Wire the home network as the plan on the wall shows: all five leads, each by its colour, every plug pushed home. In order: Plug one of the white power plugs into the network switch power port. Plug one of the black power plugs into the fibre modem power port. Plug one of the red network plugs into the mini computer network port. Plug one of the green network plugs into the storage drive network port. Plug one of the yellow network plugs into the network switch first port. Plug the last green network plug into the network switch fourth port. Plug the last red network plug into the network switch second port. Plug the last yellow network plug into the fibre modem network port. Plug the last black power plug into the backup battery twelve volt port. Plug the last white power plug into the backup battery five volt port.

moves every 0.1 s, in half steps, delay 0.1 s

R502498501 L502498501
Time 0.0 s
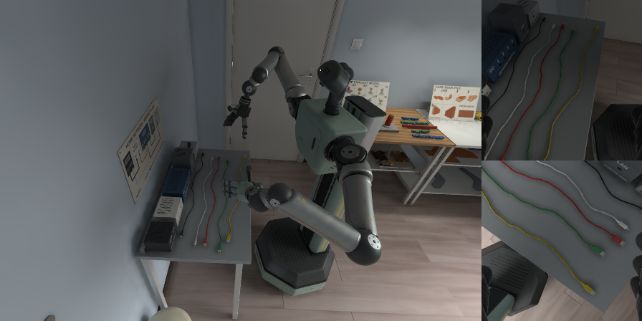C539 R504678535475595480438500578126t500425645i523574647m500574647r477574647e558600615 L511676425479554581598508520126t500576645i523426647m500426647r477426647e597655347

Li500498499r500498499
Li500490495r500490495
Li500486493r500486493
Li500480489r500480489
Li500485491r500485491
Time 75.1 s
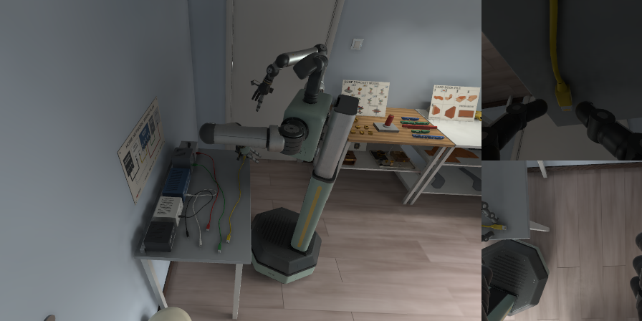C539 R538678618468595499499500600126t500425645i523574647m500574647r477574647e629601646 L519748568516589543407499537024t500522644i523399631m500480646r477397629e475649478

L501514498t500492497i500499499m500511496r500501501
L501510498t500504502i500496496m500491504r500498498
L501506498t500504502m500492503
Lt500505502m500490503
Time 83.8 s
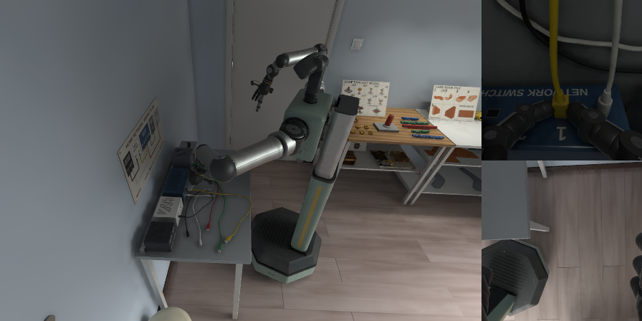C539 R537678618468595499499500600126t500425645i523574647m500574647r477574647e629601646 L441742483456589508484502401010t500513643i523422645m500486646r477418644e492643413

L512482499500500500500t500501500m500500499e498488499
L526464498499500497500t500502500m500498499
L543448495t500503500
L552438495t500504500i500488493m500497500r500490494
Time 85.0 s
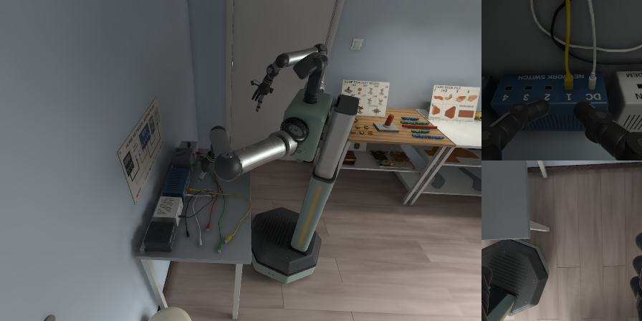C539 R538678618468595499499500600126t500425645i523574647m500574647r477574647e629601647 L458720485457590509484502401021t500520645i523398630m500481646r477399630e497636408

hold
Ri500505498r500505498
Ri500514493r500514493
Ri500523487r500523487
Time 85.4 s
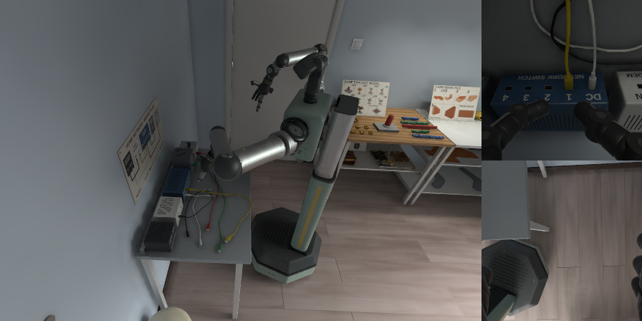C539 R538678617468595499499500600126t500425645i523576646m500574647r477576646e629601647 L458721485457590508484502401022t500520645i523398629m500481646r477398629e497636409

hold
Ri500513491r500513491
Ri500509493r500509493
hold
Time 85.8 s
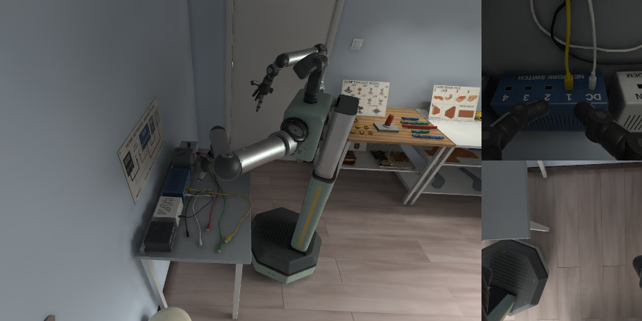C539 R538678617468595499499500600126t500424645i523598633m500574647r477598633e629601647 L458721485457590509484502401022t500520645i523398629m500481646r477398629e497636409

hold
hold
B500502506
B501506516
B501511527
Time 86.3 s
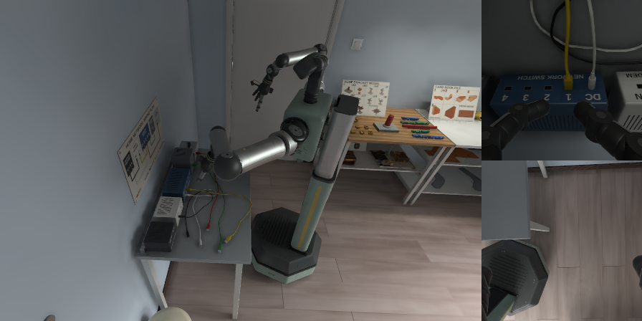C539 R537678617468595499498500600126t500424645i523603629m500574647r477603629e628601646 L458720484457590508485502401022t500520645i523398629m500481646r477398629e497636408

B501516537
B501520547
B501524556
B501527564
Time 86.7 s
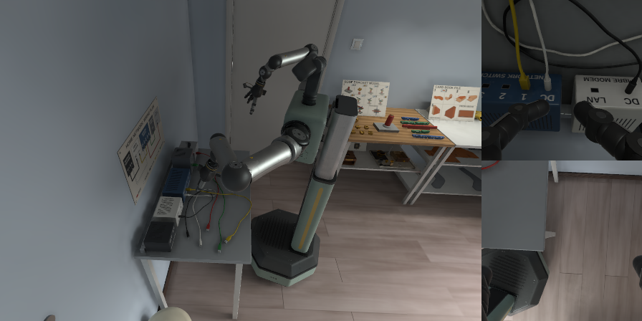C539 R523678604468595495488501599126t500424645i523603629m500574647r477603629e611601643 L459721463456590503495502400022t500520645i523398629m500481646r477398629e506636392

B501529570
B500530574
B500532577
B501532578
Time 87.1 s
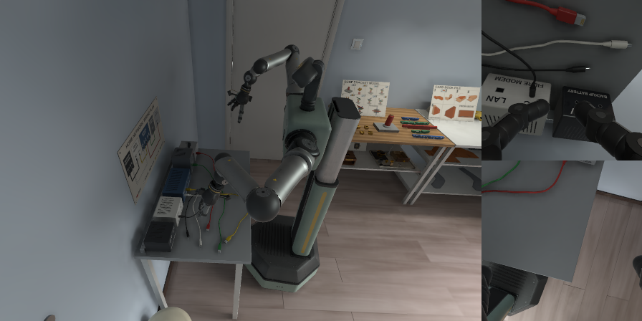C539 R501678574470595489467501594126t500424645i523603629m500574647r477603629e579601631 L467721423457590494516502401022t500520645i523398629m500481646r477398629e528636363

B501532578
B500531576
B500530573
B501528568
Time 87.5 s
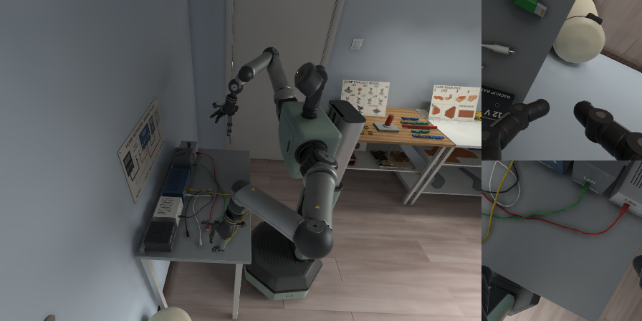C539 R484678536473595482446500584126t500424645i523603629m500574647r477603629e547601609 L487721381459590485539502408022t500520645i523398629m500481646r477398629e560636337

B501525561
B501522553
B501518544
B501514534
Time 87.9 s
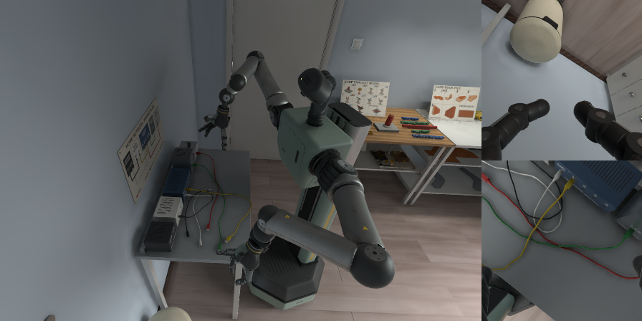C539 R477678503477595478431500573126t500424645i523603629m500574647r477603629e525601587 L509721352463590478555502417022t500520645i523398629m500481646r477398629e589636322

B501509523
B500505512
hold
hold
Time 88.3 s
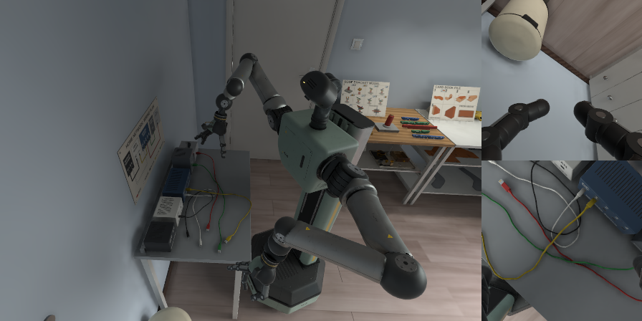C539 R476678490479595476426500567126t500424645i523603629m500574647r477603629e517601577 L519721341464590475561502421022t500520645i523398629m500481646r477398629e601636318

hold
hold
hold
R498492495494504499500t500502500m500498500
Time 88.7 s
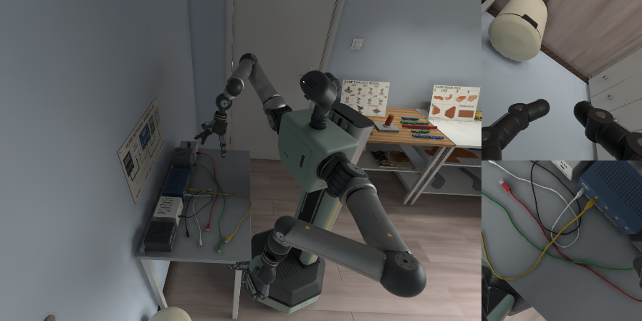C539 R476678491479595476426500567126t500424645i523603629m500574647r477603629e518601577 L519720342464590474561502421022t500520645i523398629m500481646r477398629e601636318

R494484490487506500500t500505500m500495500
R491480486482508500500t500508500m500492500
R488478485482510500500t500510500m500490500
R486474484480510499500t500510500m500490500
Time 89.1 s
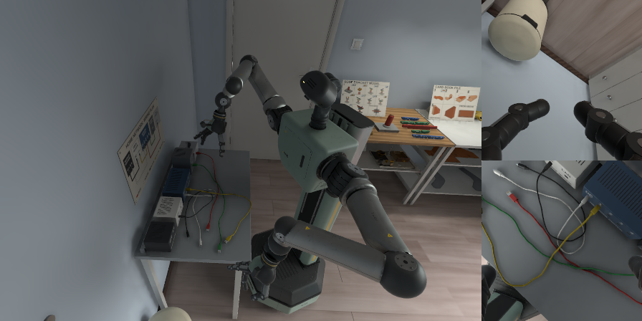C539 R475675488478593469429507570121t500429645i523603629m500568647r477603629e518604580 L519721342464590474561502421022t500520645i523398629m500481646r477398629e601636318

R485470481476510499500t500509500m500490500
R483464480471512499500t500507499m500489499
R481458479470512498500t500506499m500489499
R481454479468512497500t500506500m500489500
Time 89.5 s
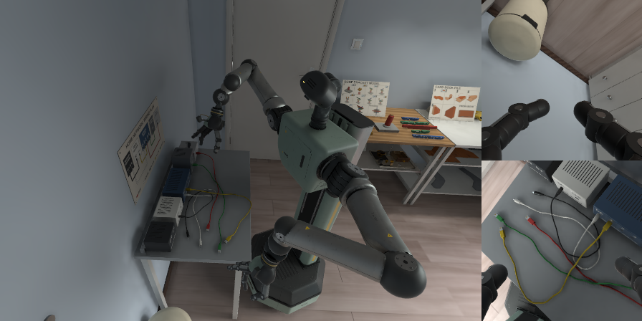C539 R471669483477587456435520573097t500440646i523603629m500555647r477603629e519611584 L519721342464590474561502421022t500520645i523398629m500481646r477398629e601636318

R480450478466514496500t500507500m500490500
R480446478464512495500t500508500m500489500
R480446483464510495500t500509500m500489500
R479442485464510495500t500509499m500488500
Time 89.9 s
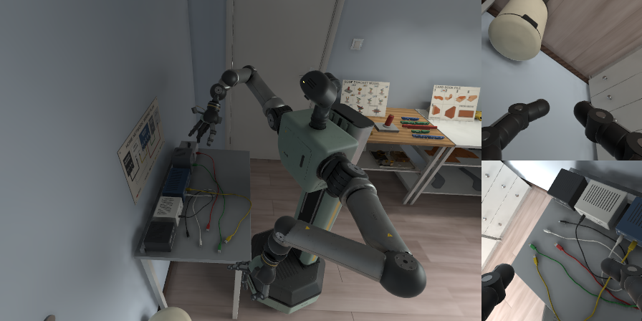C539 R467658478475574438443541572077t500447645i523603629m500542646r477603629e519621588 L519721342464590474561502421022t500520645i523398629m500481646r477398629e601636318

R480440487464510495500t500509500m500488500
R481438488462510494500t500509500m500488500
R482438491462508494500t500509500m500489500
R483436494462506494500t500510500m500495500
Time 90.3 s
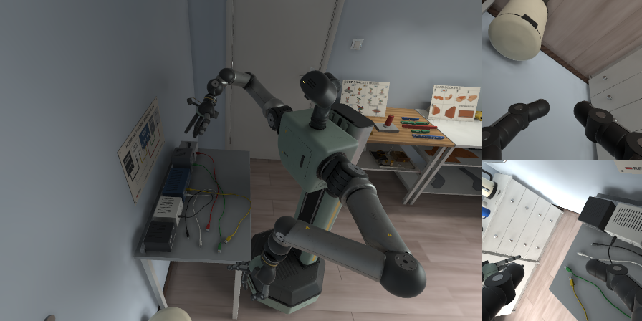C539 R462645474473557422451562562054t500457645i523603629m500528647r477603629e519631590 L519721342464590474561502421022t500520645i523398629m500481646r477398629e601636318

R484434496461504493500t500511500m500496500
R485434499462504492500t500512500
R485434503462504492500t500512500
R485432503463502492500t500504499m500492498
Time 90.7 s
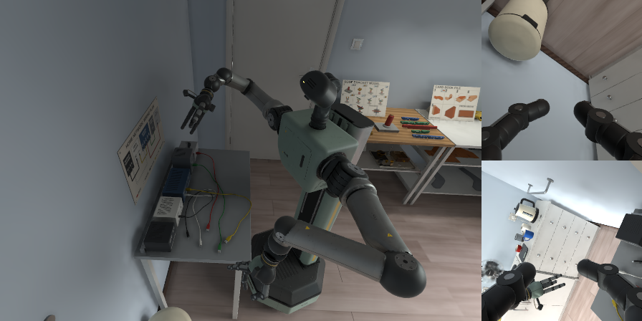C539 R458631473473535410458580544036t500468645i523603629m500522647r477603629e519640592 L519721342464590474561502421022t500520645i523398629m500481646r477398629e601636318

R487434504463500492500t500514495i500497502m500476490r500497502
R489436508463498492500t500503500i500499500m500501501r500499500
R489434512462498492500t500506499i500499500m500498500r500499500
R488436514462496492500t500498502i500502498m500513505r500502498
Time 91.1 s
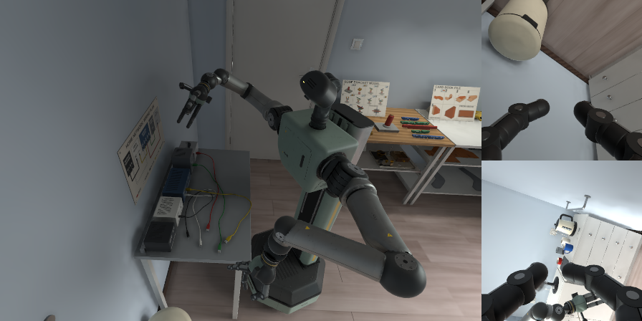C539 R454616474474512404464591521011t500479643i523600631m500508642r477600631e519646592 L519721342464590474561502421022t500520645i523398629m500481646r477398629e601636318

R488436514462494492500m500508502
R490436515463494492500i500501500r500501500
R493436519464492491500i500501500r500501500
R493440519464490491500e498488499
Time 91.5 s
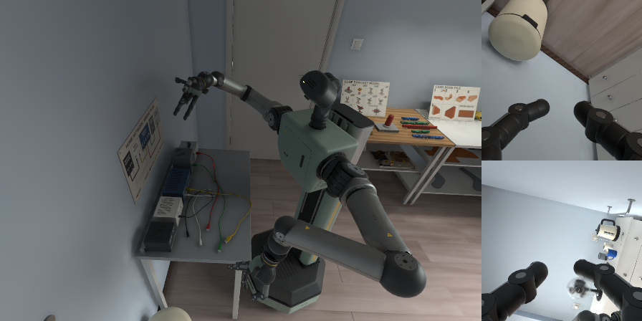C539 R451602477478487403472596494024t500478645i523603629m500519646r477603629e519649591 L519721342464590474561502421022t500520645i523398629m500481646r477398629e601636318

R493442519463490490500e500476500 Le500498500
R493444519464490491500
R494444520464488491500
R496442521465486493500
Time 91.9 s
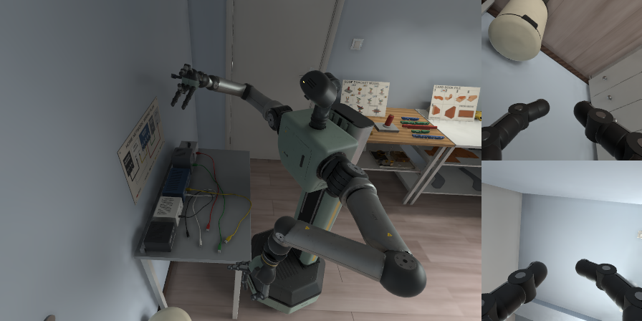C539 R448589481483464408482593467025t500477645i523603629m500521647r477603629e519645591 L519721342465590474561502421022t500520645i523398629m500481646r477398629e601636318

R496450521465484493500
R495452518465482493500
R496450516465480493500
R497452514468480492500
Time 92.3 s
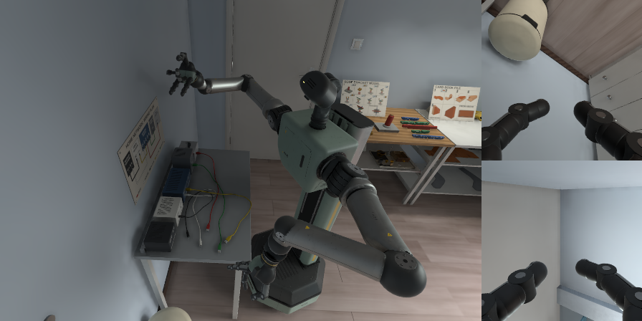C539 R446577486489443419493582443026t500477645i523603629m500521647r477603629e516630589 L519720342464590474561502421022t500520645i523398629m500481646r477398629e601636318

R500454513468480492500
R500456513467478494500
R499458511469476495500
R496458507470474493500e449486456
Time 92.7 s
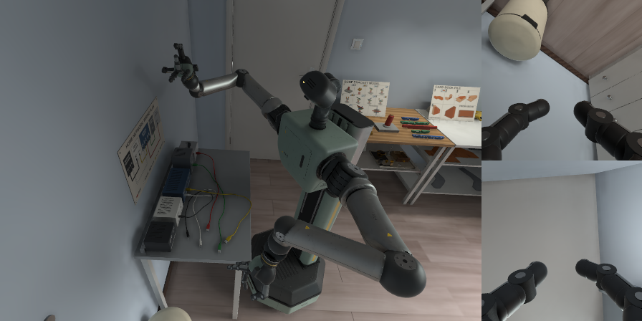C539 R445567489496426433508567426026t500477645i523603629m500521647r477603629e508622581 L519721342465590474561502421022t500520645i523398629m500481646r477398629e601636318

R498460504470474493500e449502458
R499466502471474494500e451508459
R502472501475476496500
R502482501483486498500
